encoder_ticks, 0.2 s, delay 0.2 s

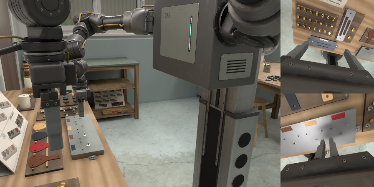R joints 91 51 -119 120 -64 -13 -23, 405 -344 58, 0 0 -100, -4 -100 0, 14. L joints 117 31 -115 101 -75 20 158, 535 249 272, 0 0 -100, 0 -100 0, 110. Torso joints 732. Base. Camera 539 656 450, -38 -88 -29, -92 39 1
3080,2632,689,3411,1319,1895,1791,14,3374,2396,738,3196,1196,2279,3846,110,732,0,0,2048

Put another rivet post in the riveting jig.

3097,2775,657,3318,1351,1935,1562,14,3375,2396,738,3196,1195,2279,3846,110,731,0,0,2048
